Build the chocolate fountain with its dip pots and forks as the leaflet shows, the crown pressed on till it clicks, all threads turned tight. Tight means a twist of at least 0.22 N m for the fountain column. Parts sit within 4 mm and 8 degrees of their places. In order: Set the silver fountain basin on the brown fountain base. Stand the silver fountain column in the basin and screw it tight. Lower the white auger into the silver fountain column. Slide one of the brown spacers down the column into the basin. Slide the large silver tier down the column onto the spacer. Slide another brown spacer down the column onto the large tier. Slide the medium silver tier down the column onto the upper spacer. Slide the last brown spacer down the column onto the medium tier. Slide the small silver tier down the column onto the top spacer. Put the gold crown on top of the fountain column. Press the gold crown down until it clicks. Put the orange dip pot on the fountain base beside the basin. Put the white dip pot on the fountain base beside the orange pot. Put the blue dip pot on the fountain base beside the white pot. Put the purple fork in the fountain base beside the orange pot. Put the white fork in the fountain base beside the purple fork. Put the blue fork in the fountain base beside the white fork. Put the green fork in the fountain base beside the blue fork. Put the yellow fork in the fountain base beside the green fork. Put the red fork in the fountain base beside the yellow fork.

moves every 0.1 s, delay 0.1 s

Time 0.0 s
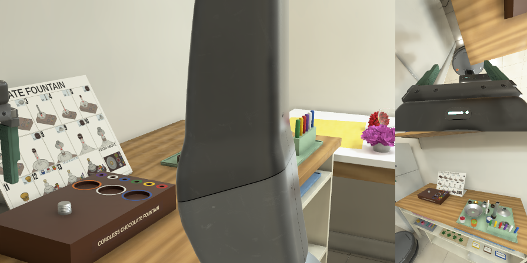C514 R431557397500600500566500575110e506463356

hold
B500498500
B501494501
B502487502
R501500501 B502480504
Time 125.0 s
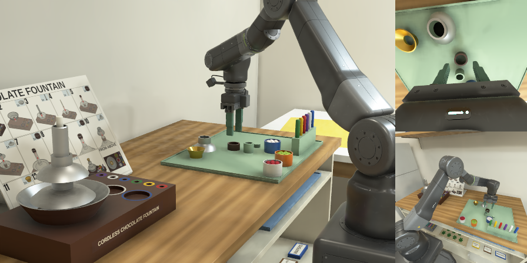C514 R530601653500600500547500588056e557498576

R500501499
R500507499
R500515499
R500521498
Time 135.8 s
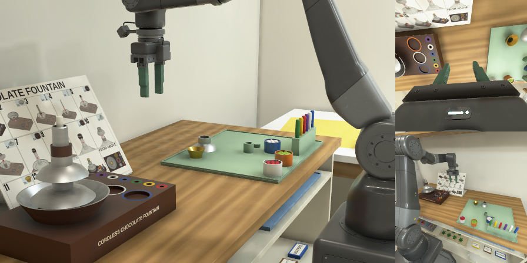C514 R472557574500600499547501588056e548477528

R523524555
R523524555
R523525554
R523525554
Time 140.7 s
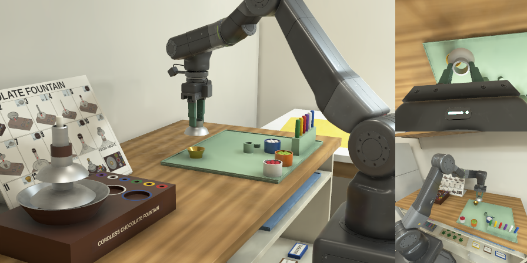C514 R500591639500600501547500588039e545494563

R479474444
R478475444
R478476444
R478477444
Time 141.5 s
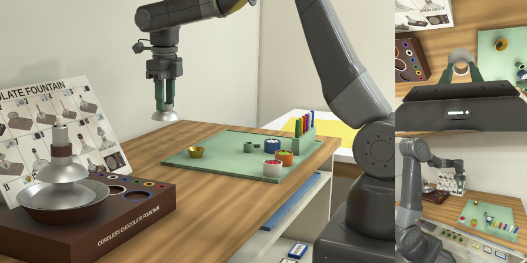C514 R478568588500600501547499588039e547479533

R478479444
R478480444
R478480443
R478480443
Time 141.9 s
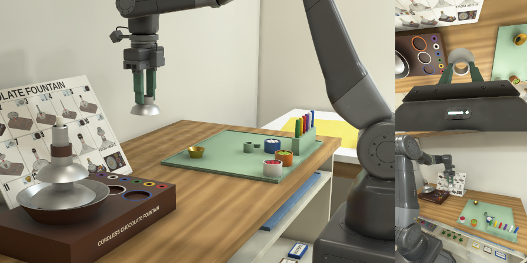C514 R469560566500600501547499588039e547476522

R478480444
R478481444
R478482443
R478482443
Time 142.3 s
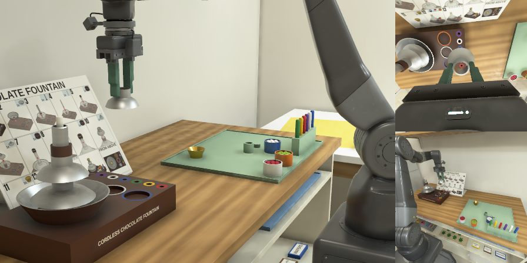C514 R457551538500600501547499588039e545477513

R478483443
R478485443
R478487443
R479490444
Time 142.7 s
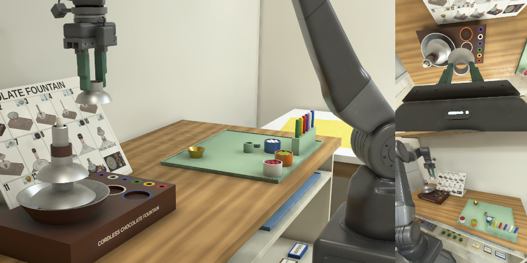C514 R447544516500600501547499588039e538481503

R482497452
R486504462
R492508478
R497510490
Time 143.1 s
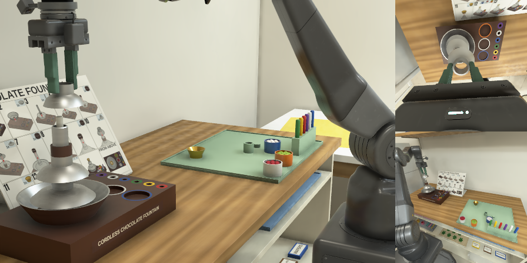C514 R437542494500600501547499588039e529488494

hold
R502501500
R502499501
hold
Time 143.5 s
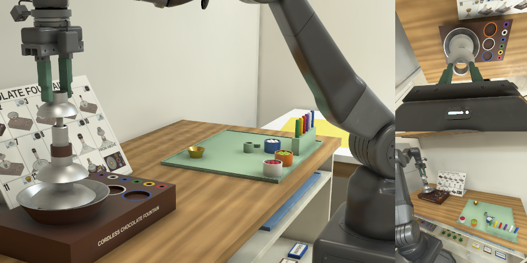C514 R436545489500600500547500588039e529489492

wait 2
R502499502
hold
R502499502
hold
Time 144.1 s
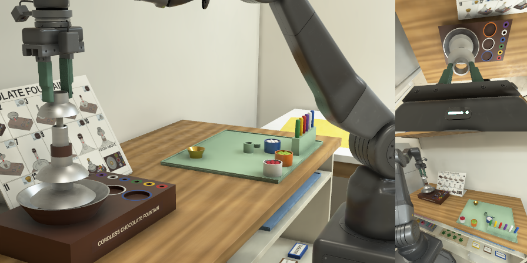C514 R436545490500600500547500588039e529489493

hold
R502505500
R502513500
R502518500
R502519500
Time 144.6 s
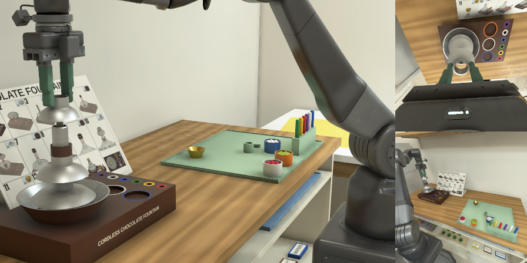C514 R436548490500600500547500588039e529488493

R502516501
R502514501
R501516501
R501519500
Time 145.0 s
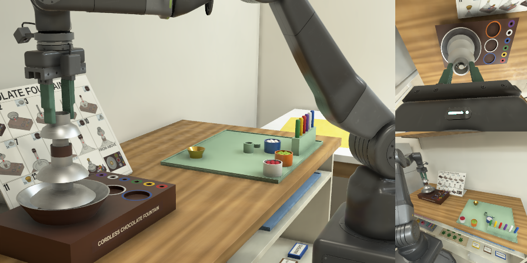C514 R436556490500600500547500588039e529489493

R501516500
R502511500
R502504501
hold
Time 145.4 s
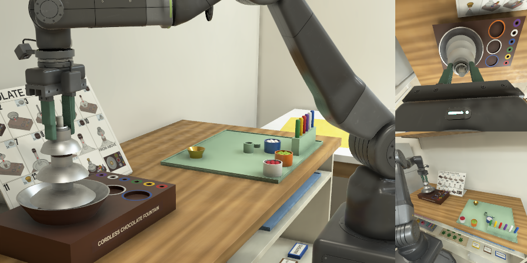C514 R436563490500600500547500588039e528489492

hold
R501499500500500500517
hold
hold
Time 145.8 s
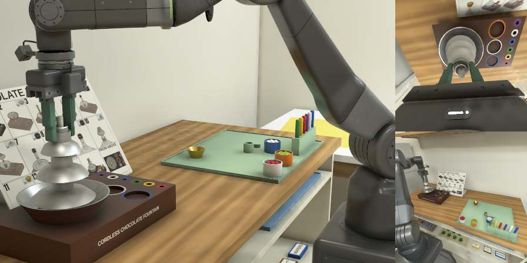C514 R436564490500600500547500588039e528490492

hold
hold
hold
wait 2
R502491501
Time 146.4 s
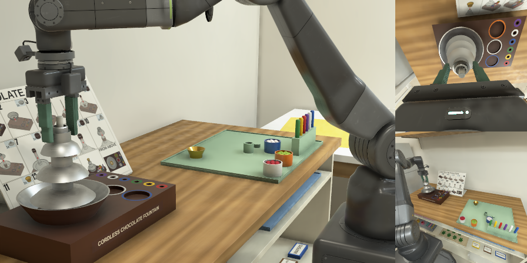C514 R436564490500600500547500588056e528490492

R502480501
R503465504
R505456509
R512461524
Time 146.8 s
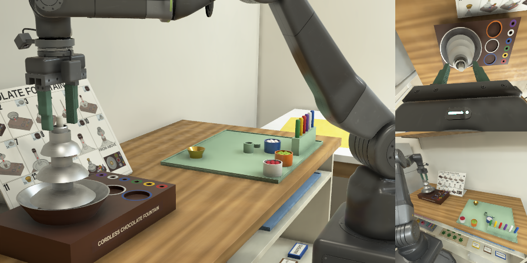C514 R436556490500600500547500588056e529488493

R518474540
R523490552
R525503557500500500503
R526511558
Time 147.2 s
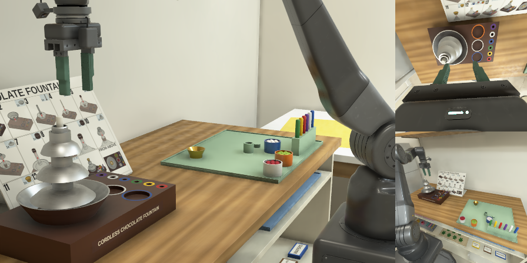C514 R442544503500600500547500588056e536482500

R526514558500500500507
R526517557
R526519557500500500510
R525520557
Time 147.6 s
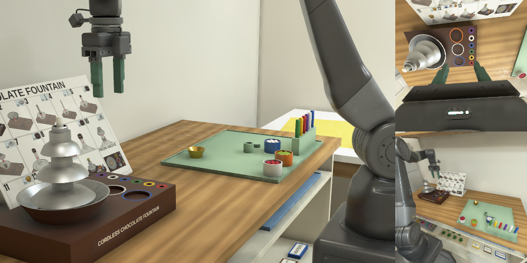C514 R455550531500600499547501588063e544477510

R525521556501500500503
R525522556
R525522555
R524523555
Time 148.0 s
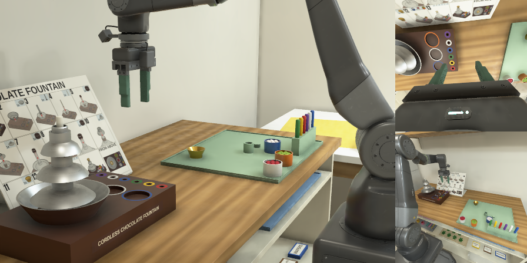C514 R466560555500600500547500588069e547476519

R524524555
R524525555
R524524555
R524525554
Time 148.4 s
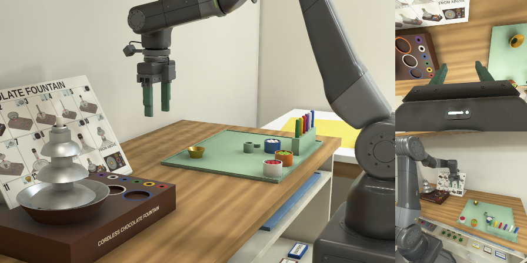C514 R477571580500600500547501588069e547478530

R524525554
R524526554
R524527553
R523527552
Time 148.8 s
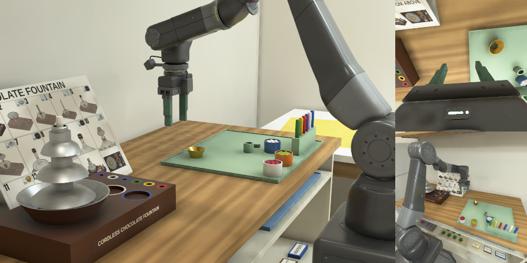C514 R486581601500600499547501588069e545483544

R522527550
R519526544
R516523534
R510517521
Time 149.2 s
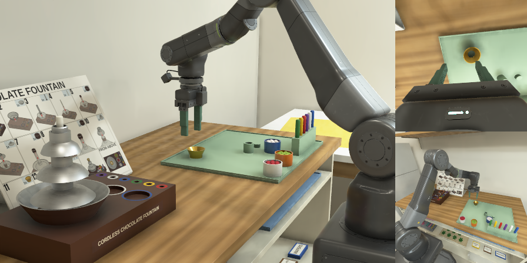C514 R497595625500600499547501588069e544492558

R505511510
R502506503
hold
hold
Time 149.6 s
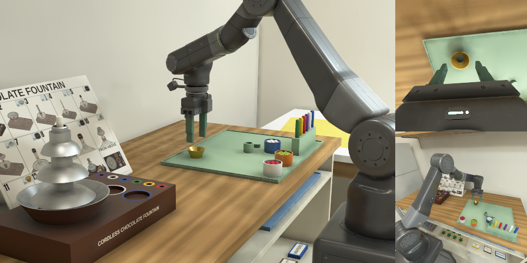C514 R500601632500600500547500588069e543496564

hold
hold
R500499498
R500499497
R500499497
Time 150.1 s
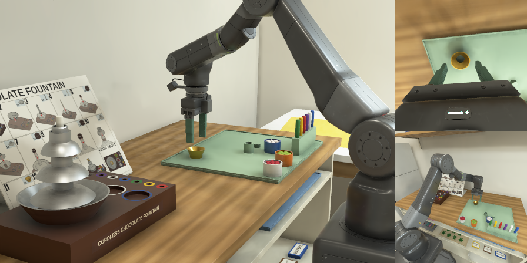C514 R500601632500600500547500588069e543496563

hold
hold
R500504499
R500510499
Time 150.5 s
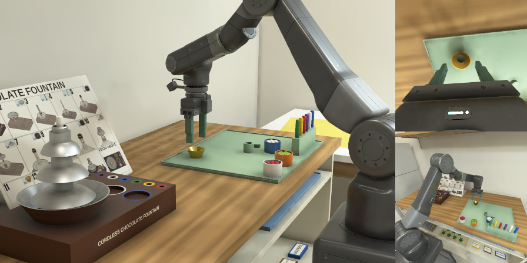C514 R500601631500600500547500588069e543496563

R500517499
R500520499
R500516499
R501511499
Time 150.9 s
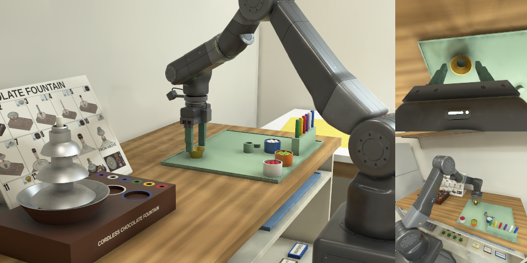C514 R500609631500600500547500588069e541499565

R501505499
hold
hold
R500499499500500500474
hold
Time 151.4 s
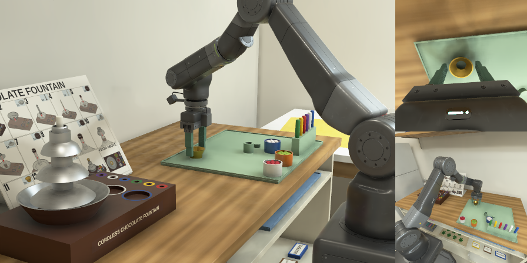C514 R500611631500600500547500588069e541500566

hold
hold
hold
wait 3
R501490498
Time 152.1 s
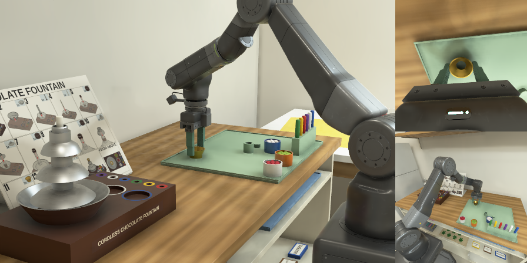C514 R500611631500600500547500588054e540500566

R499479495
R494468483
R488461468
R482460456
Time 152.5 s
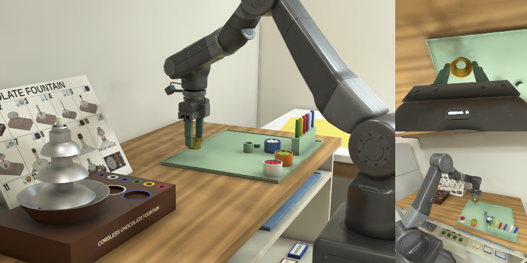C514 R498601627500600500547500588054e542496562

R479463449
R478468446
R478470444
R477471444
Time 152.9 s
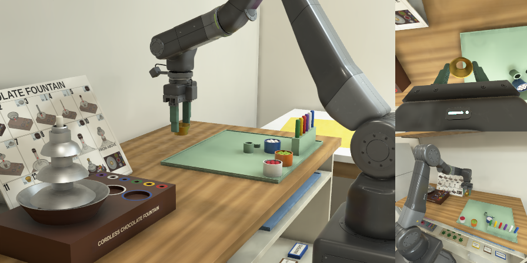C514 R488586605500600500547500588054e544485546

R477472443
R477473443
R477474443
R477474444
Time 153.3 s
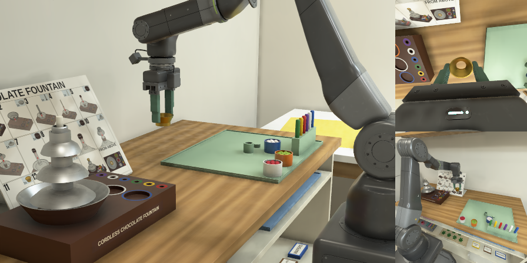C514 R478575583500600500547500588054e546479532

R476475444
R476476443
R477476442
R477476442
